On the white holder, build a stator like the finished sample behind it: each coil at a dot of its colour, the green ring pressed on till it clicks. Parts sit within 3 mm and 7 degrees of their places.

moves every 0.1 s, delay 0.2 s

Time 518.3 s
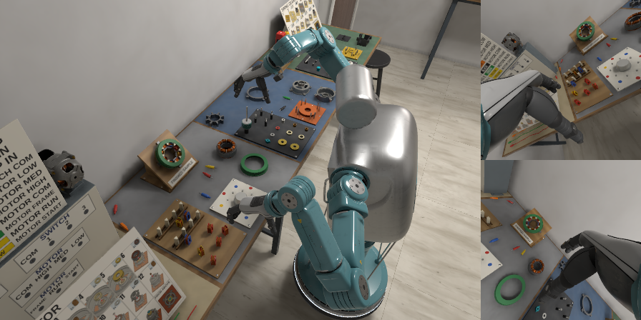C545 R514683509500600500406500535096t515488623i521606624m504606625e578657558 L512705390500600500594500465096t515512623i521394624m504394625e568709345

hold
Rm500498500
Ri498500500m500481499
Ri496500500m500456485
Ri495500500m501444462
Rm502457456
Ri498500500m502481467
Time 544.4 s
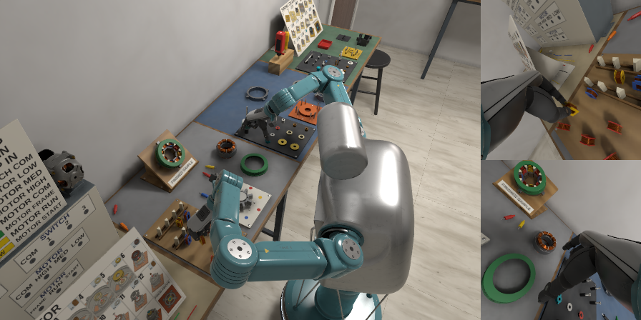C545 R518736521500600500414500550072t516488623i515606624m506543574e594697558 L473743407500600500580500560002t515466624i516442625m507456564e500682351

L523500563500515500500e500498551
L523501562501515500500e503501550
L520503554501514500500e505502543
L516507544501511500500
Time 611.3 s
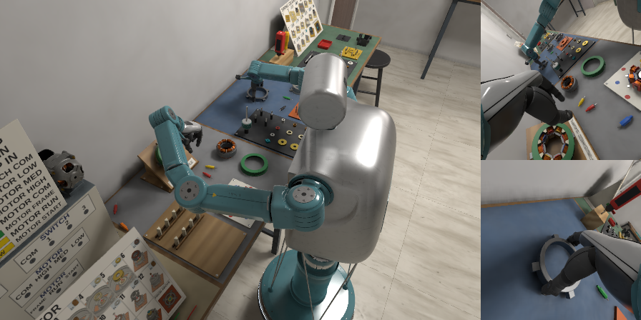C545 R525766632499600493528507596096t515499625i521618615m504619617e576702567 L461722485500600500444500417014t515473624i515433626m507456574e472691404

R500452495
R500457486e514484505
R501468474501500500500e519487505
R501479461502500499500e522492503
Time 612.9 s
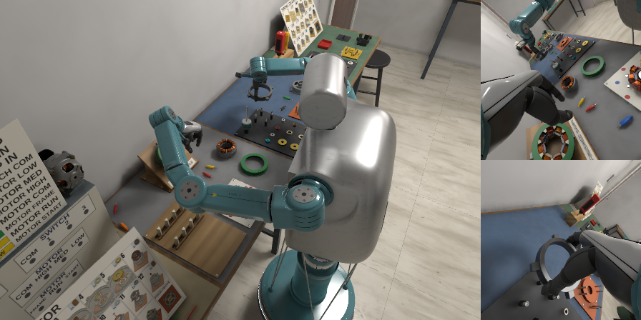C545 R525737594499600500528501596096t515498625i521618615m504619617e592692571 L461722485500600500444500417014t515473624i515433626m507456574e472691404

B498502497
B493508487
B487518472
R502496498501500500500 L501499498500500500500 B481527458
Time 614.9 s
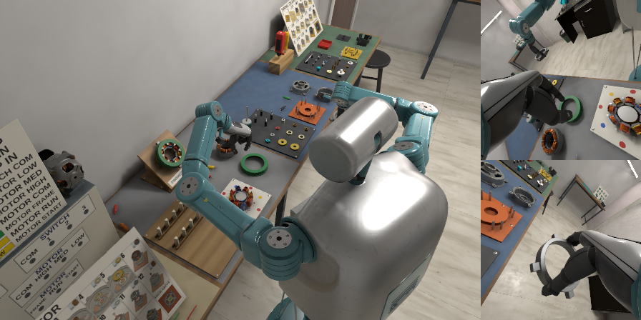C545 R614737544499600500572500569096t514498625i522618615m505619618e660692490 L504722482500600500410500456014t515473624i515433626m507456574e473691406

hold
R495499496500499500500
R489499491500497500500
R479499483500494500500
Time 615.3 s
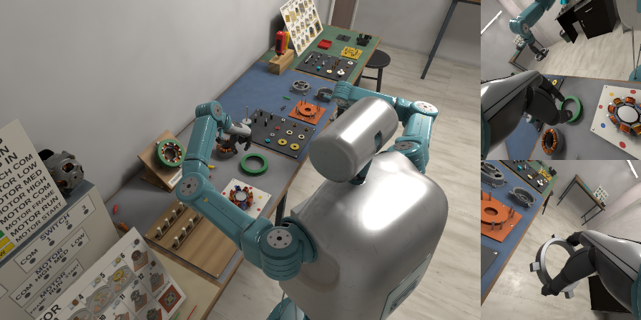C545 R614737543499600500572500569096t515498625i522619615m504619618e660692490 L504722482500600500410500456014t515473624i515433626m507456574e473691406

R470500475500492500500
R462502468499489500500
R457503464499488500500
R454503462499487500500e473508510
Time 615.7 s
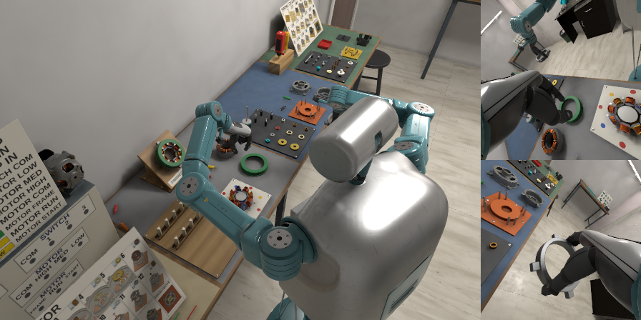C545 R606737537499600500567501575096t515498625i522619615m504619618e657694491 L504722482500600500410500456014t515473624i515433626m507456574e473691406

R453503462499487500500e470499512
R454502462499487500500e467492513
R454502462499487501500e463492512
R454502462499487501500e459493510
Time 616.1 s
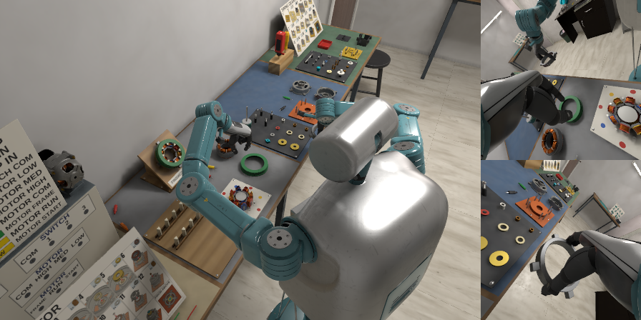C545 R586739521499600499551502586096t515498625i522619615m504619618e646697496 L504722481500600500410500456014t515473624i515433626m507456574e473691406

R454502462499487500500e455493508
R453502462499487500500e451487506
R453502462499487500500e449477504
R454502462498487500500e447471499
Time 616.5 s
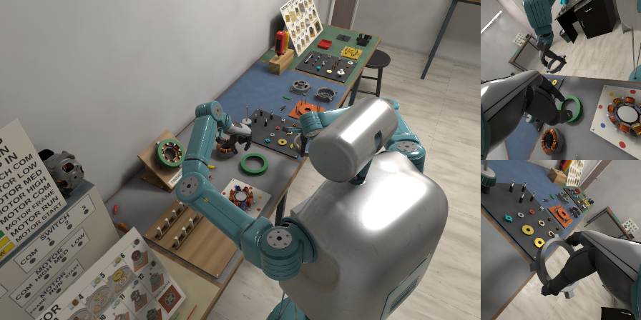C545 R567741505499600498534503594096t515498625i522619615m504619618e629694500 L504722482500600500410500456014t515473624i515433626m507456574e473691406

R454502462499487500500e446468494
R454502462499487501500e446470488
R455502462499487500500e449483484
R455502463499487500500e453497481
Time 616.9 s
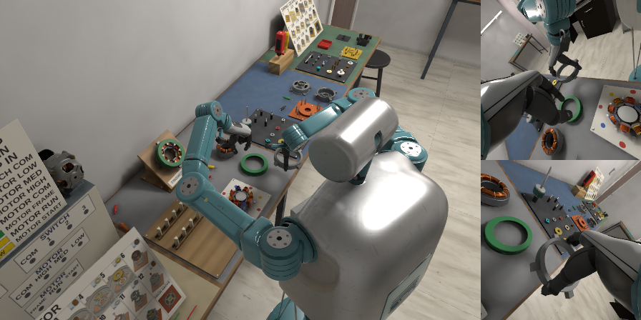C545 R546743488500600496515504599096t515498625i522619615m504619618e606683500 L504722481500600500410500456014t515473624i515433626m507456574e473691406

R454502462499487500500e455503478
R454502462499487501500e459504476
R456502464499488501500t502534501m500486503e462504474
R461501468499489501500e468503475
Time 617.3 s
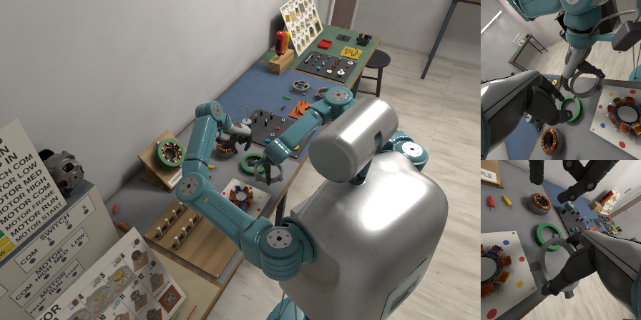C545 R527745472501600494496506600096t515498625i522619615m504619618e584680492 L504722482500600500410500456014t515473624i515433626m507456574e473691406

R466501472499490501500e474509478
R473503479500492501500e482516483
R481506485500495500500e489521487
R490506492e495517492
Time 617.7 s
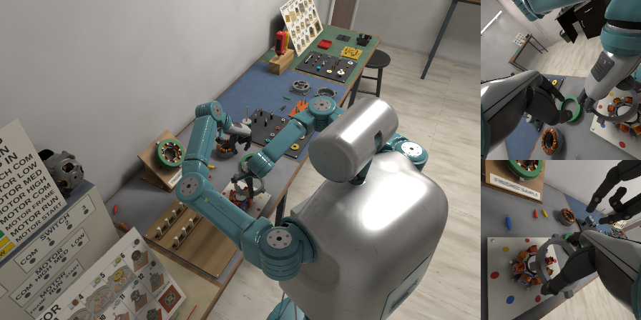C545 R510746458502600493479507598096t516499625i522619615m504619618e570682481 L504722481500600500410500456014t515473624i515433626m507456574e473691406

R497506496500499501500e499512497
R500503500
R500501501
Rt499534501
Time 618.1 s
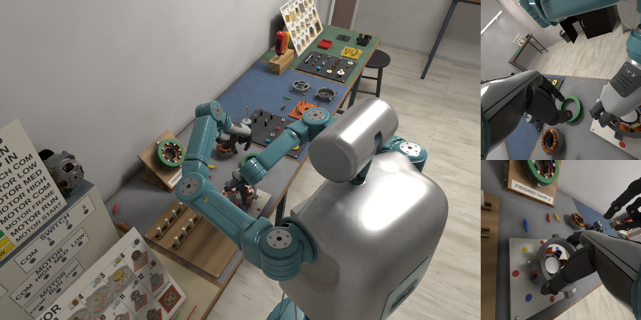C545 R504749453502600493475507596096t516499625i522619615m504619618e567690477 L504722481500600500410500456014t515473624i515433626m507456574e473691406

hold
hold
R500499500502500499500
R499501500e497506495
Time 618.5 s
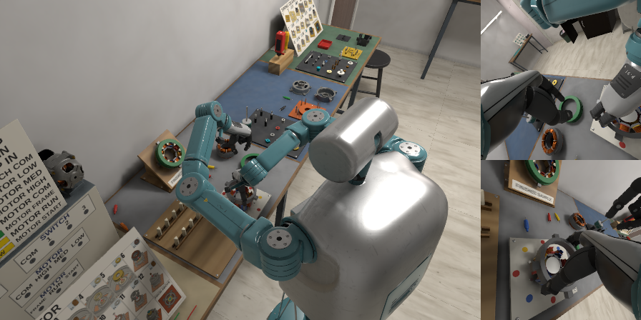C545 R504750454502600493475507596096t516499625i522619615m504619618e567690477 L504722481500600500410500456014t515473624i515433626m507456574e473691406

R499503499502501499500e499511496
R500506499e500512497
R500509500e501512498
R500510500e502513498
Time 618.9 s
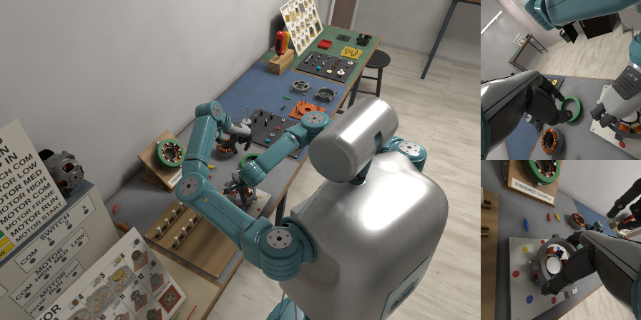C545 R504751454503600495475506597096t516499625i522619615m504619618e567693476 L504722481500600500410500456014t515473624i515433626m507456574e473691406

R500511500e502513498
R500512500e502513498
R500512500e502513497
R500511500e503512497
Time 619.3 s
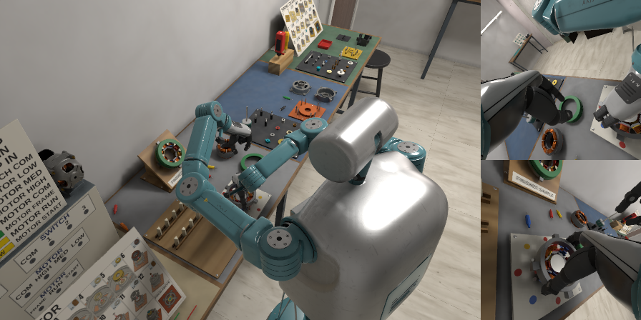C545 R504756454503600495476506597096t516499625i522619615m504619618e567698475 L504722481500600500410500456014t515473624i515433626m507456574e473691406

R500508499e502511497
R500505499e502509498
hold
Rt499534501i498484506m502485503
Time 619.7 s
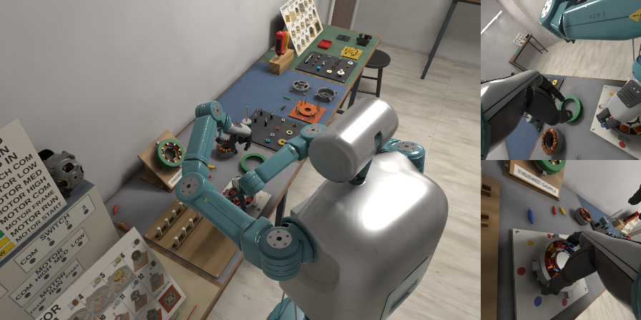C545 R504761454503600495476506597096t516499625i522619615m504619618e568704473 L504722481500600500410500456014t515473624i515433626m507456574e473691406

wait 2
R501501500t499517502i499492503m501493502
Rt501500500i500500501m499500500
Rt500499499i500501499m500501499
Rt500499499i500501498m500501498
Rt500498499i500501498m500502498
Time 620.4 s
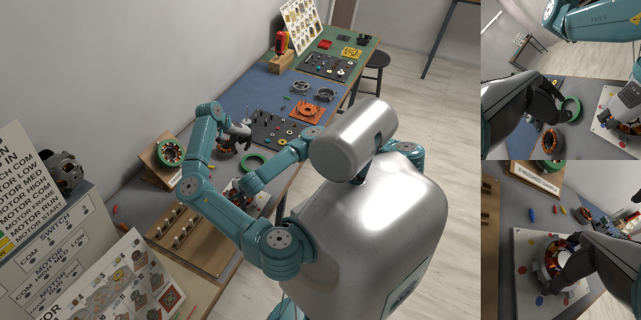C545 R504762454503600495476506597096t515498625i522620615m504620617e568705473 L504722481500600500410500456014t515473624i515433626m507456574e473691406

Rt498497499i500503498m500503498
Rt500486494i499508494m500507495
Rt502478490m500505496
Rt502479490i499505496m500501498
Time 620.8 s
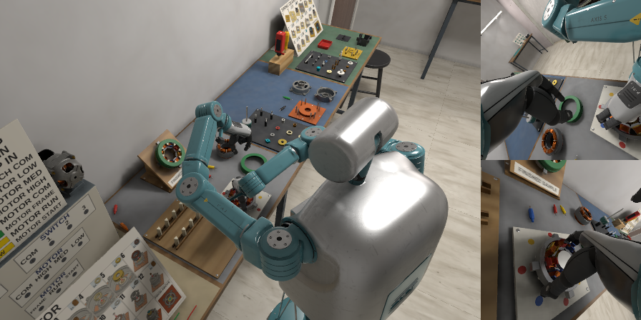C545 R504762454503600495476505597096t515495624i522622613m504622615e568705473 L504722481500600500410500456014t515473624i515433626m507456574e473691406

Rt498487493i500500501
Rt498494496i500498502
Rt499495497i500496504
hold
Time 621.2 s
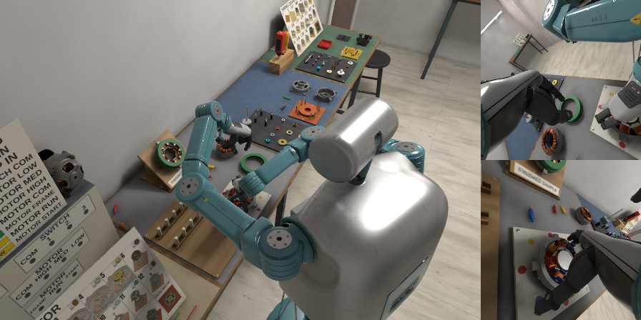C545 R504762454503600495476505597096t516473614i521629608m504626612e568705473 L504722481500600500410500456014t515473624i515433626m507456574e473691406

hold
R500491500 L495502496500494500500i500501500
R500480501 L488506492500487500500
R503468504 L476511485500475500500
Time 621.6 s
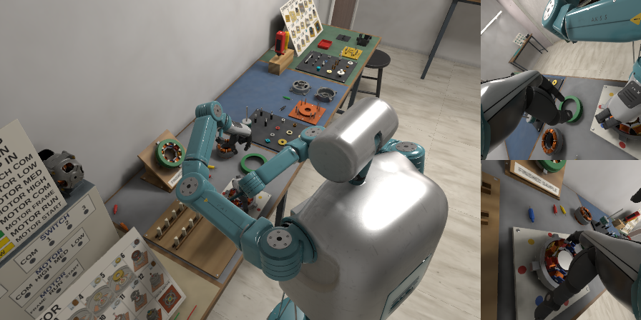C545 R504762454503600495476505597096t515469612i521625611m504625612e568705473 L504722481500600500410500456014t515473624i515433626m507456574e473691406

R509462509e505474516 L466516479500464500500
R522468520e516464527 L459519474500456500500
R535478530501500500500e529458535 L457520472500453500500
R545486539501500501500e542466538 L456520472500452499500
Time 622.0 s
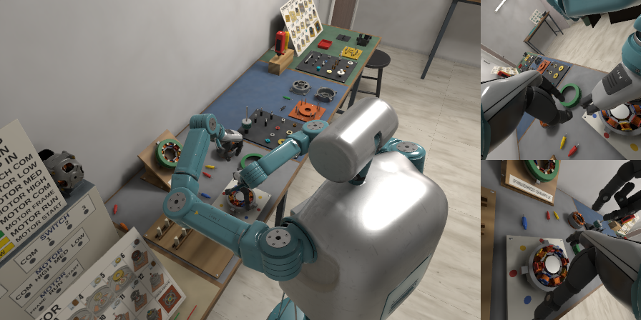C545 R506750455503600495475505597096t515468611i521625612m504625612e569699477 L495726476500600500431500428013t515473624i515433626m507456574e464696393

R549489543501500500500e551478536 L456520472500452499500
R550491544501500500500e557486531 L456521472500451500500
R549491543501500500500e561489526 L456521472500451500500
R549491542501500500500e564490520 L458519473500454500500
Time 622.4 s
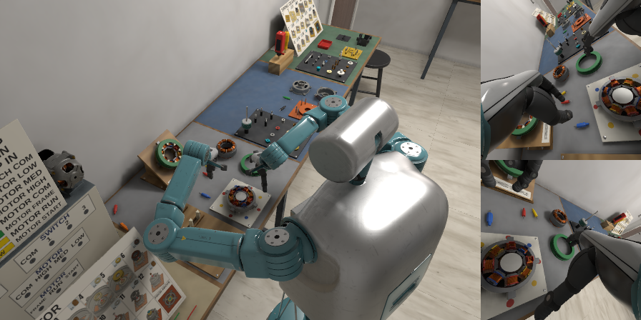C545 R523743471501600497475503597096t515468611i521625612m504625612e586685492 L476735464500600500493500400013t515473624i515433626m507456574e455699371

R546491541501500500500e563491513 L460518475500457500500
R540492535501500500500e555493506 L466515479500463500500
R532494528501501500500e544495502 L474513483499471500500
R522496519 L482508489499480500500
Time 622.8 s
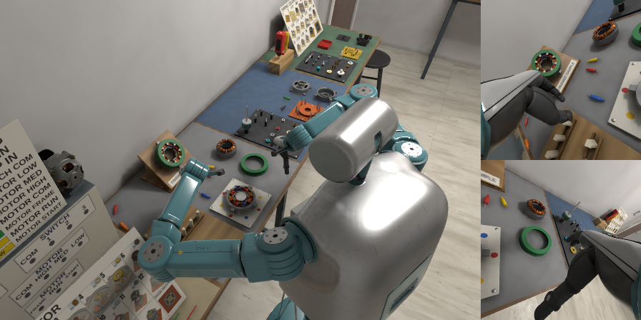C545 R544739489500600499475501597096t515468611i521625612m504625612e613681501 L458743452500600501557501418013t515473624i515433626m507456574e454702360

R513498512 L489506494499488500500
R505499506 L495502497499494501500
L499501499
R500500500 L500500500500500500500
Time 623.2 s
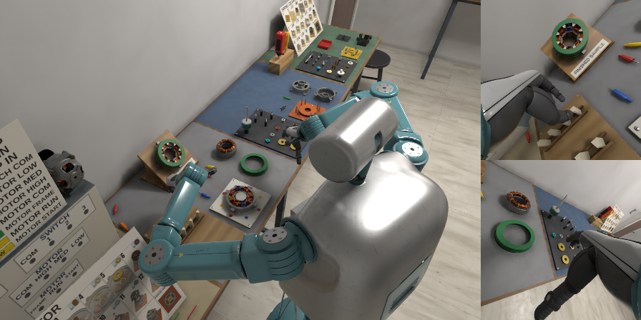C545 R554737498500600500475500597096t515468611i521625612m504625612e628679501 L449747447500600500580500440013t515473624i515433626m507456574e454704359

hold
hold
L500505501500497500500
L500510502500495500500
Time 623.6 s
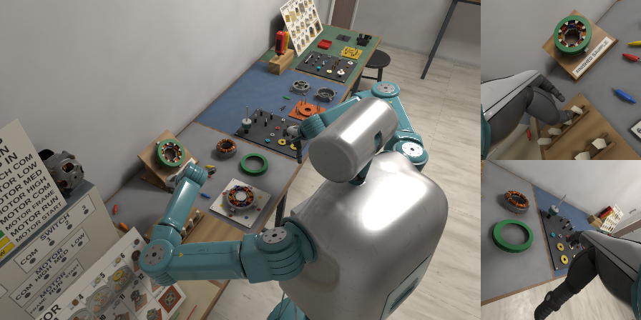C545 R554737498500600500475500597096t515468611i521625612m504625612e628679501 L449747446500600500581500442013t515473624i515433626m507456574e455704360

R500500500 L501516502500496500500
L501519501500497500500t500497500i500504500
L500516500t500495500i500506500
L500510500i500507500
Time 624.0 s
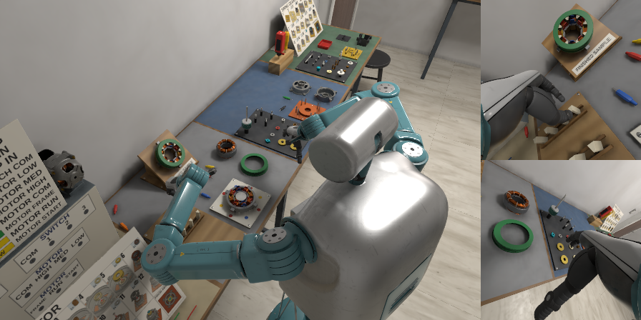C545 R554737498500600500475500597096t515468611i521625612m504625612e628679501 L449751447500600500584500446013t515473624i515433626m507456574e455706361

L500505500t500496500i501507500
Lt500496500i501507500
Lt500496500i501507500
Lt500498500i501506499
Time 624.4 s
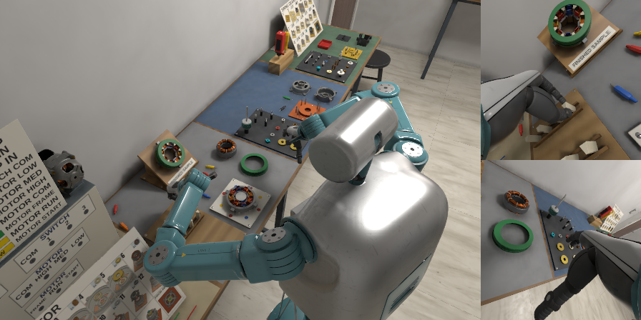C545 R554737498500600500475500597096t515468611i521625612m504625612e628679501 L449756447500600500585500447005t515468624i515440626m507456574e456708361

Lt500496499i501506498
Lt501491497i502510496m500500497
Lt501487495i502512495
Lm500500497
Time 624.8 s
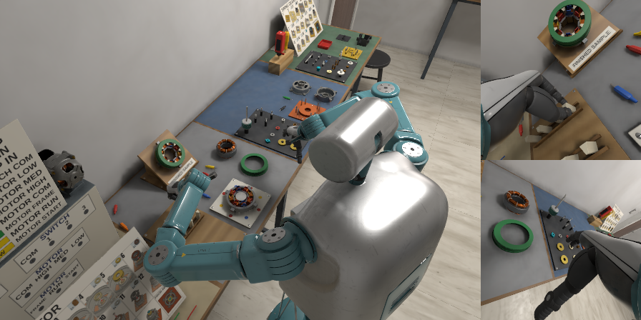C545 R554737498500600500475500597096t515468611i521625612m504625612e628679501 L449756447500600500585500447002t515468625i516445626m507456574e456708361

L500499500t502487496i502513495m500500497
L500491500m500500497
L501482500m500500497
L505473502500501500500
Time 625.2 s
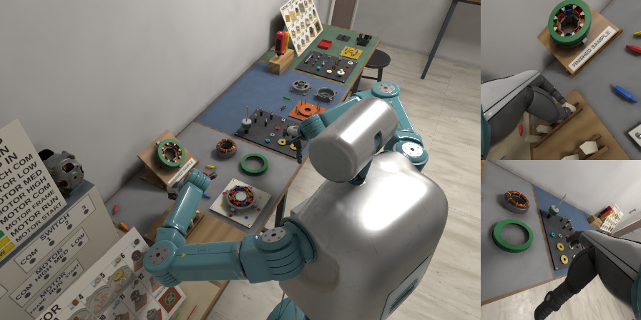C545 R554737498500600500475500597096t515468611i521625612m504625612e628679501 L449756447500600500585500447001t515466624i516445626m507456570e456708361

L512469505500503500500m500500497
L527476511500506500500
L543488517499509500500e504499523
L554497521499511500500m500500497e508503530
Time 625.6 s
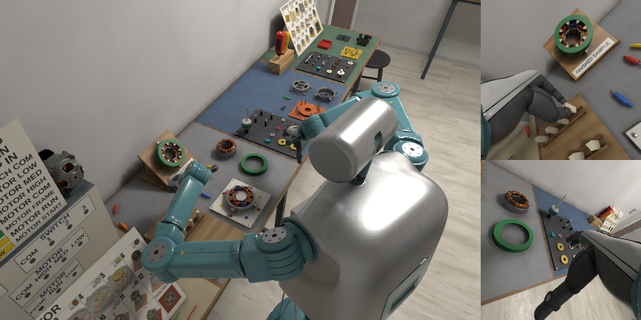C545 R554737498500600500475500597096t515468611i521625612m504625612e628679501 L452746448500600500584500445001t515466624i517445626m507456567e455705363

L559499524500513500500e511506534
L560500524500513499500e514507536
L556500522500512499500m500499499e516506535
L547500518500511500500e515504529
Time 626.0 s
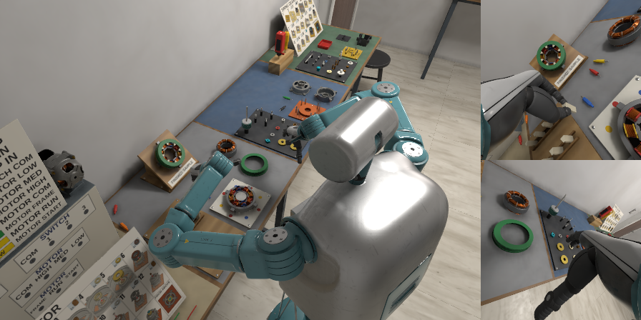C545 R554737498500600500475500597096t515468611i521625612m504625612e628679501 L473742456500600500574500433001t515466624i517445626m507456564e458706375

L537500514500509500500
L524501510500505500500
L513502506500503499500
L505502502
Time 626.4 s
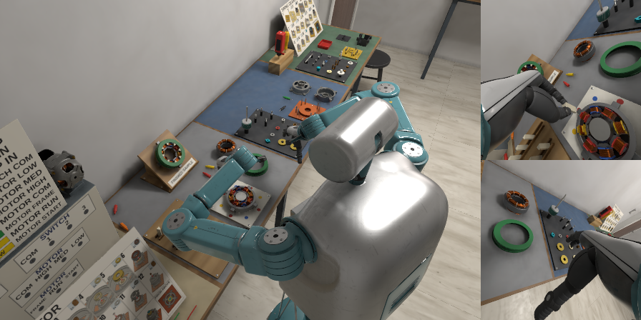C545 R554737498500600500475500597096t515468611i521625612m504625612e628679501 L494742464500600500562500422001t515466624i517445626m507455563e465708388

hold
L500500500
hold
hold
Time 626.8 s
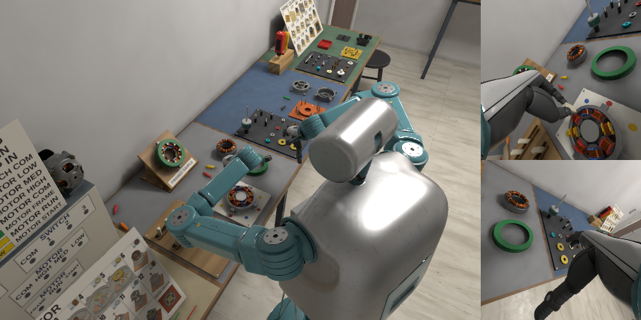C545 R554737498500600500475500597096t515468611i521625612m504625612e628679501 L497743466501600500560499420001t515466624i517445626m507455563e466708390

hold
hold
hold
L499500500
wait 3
L500504501
L499509501
L500511500
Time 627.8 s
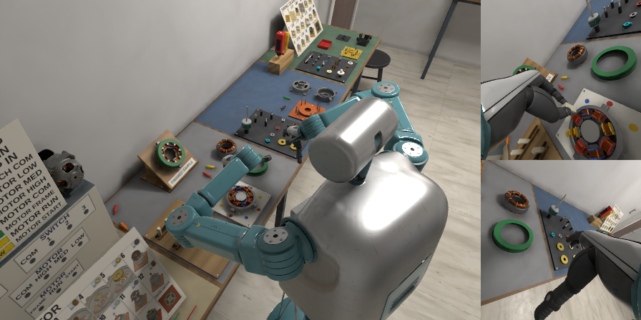C545 R554737498500600500475500597096t515468611i521625612m504625612e628679501 L497743466501600500560500420001t515466624i517445626m507455563e466708390

L500510499
L501507498
L503504497
L503503497
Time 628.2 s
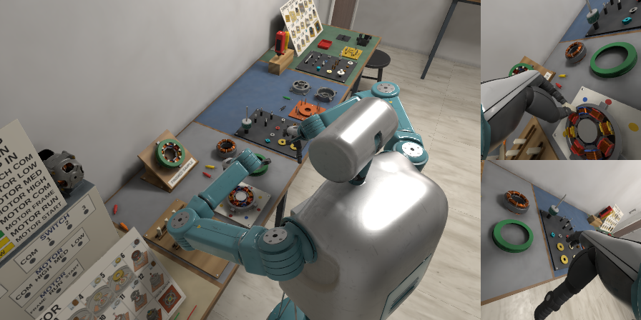C545 R554737498500600500475500597096t515468611i521625612m504625612e628679501 L497747466501600500560499420001t515466624i517445626m507455563e467710389

L501505498
L500509499501500501500
L500513500t503487497
L501513500502500501500
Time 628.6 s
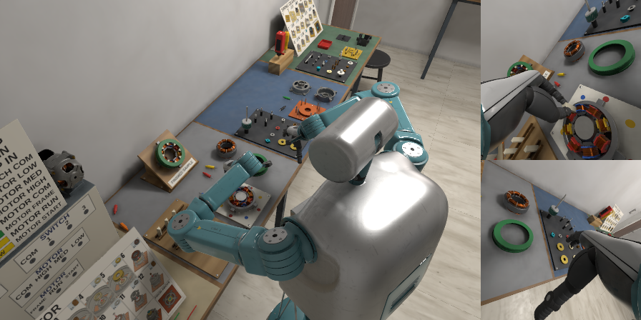C545 R554737498500600500475500597096t515468611i521625612m504625612e628679501 L497749465500600500560500420001t515466624i517445626m507455563e467712388

L500512500502500502500t502490497i501509497
L500509500502500502500t500497499i500503499
L500505500t499501500i500499500
L500502500t499502500i500499500
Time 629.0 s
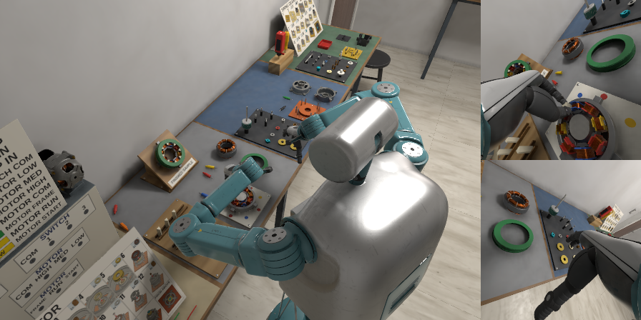C545 R554737498500600500475500597096t515468611i521625612m504625612e628679501 L498755465498600502560503420001t516466624i516444626m507455563e468714387

Lt499502500i500499500
Lt499502500i500498500
Lt499506499i499493499m500500502
Lt499508499i499491499m500500504
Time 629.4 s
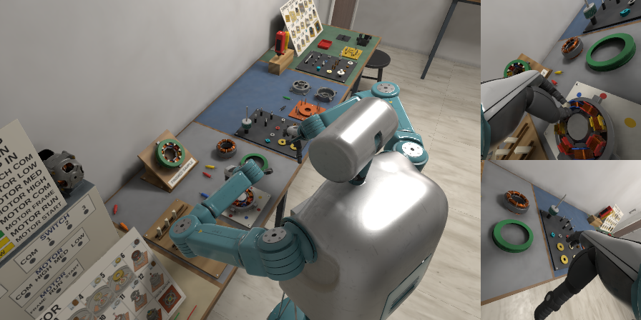C545 R554737498500600500475500597096t515468611i521625612m504625612e628679501 L498755465498600503560504420005t516468625i516443626m507455563e468715386

Lm500501504
Lt500504500m499501507
L500499500t500500501
L499491499m500499504e497493501
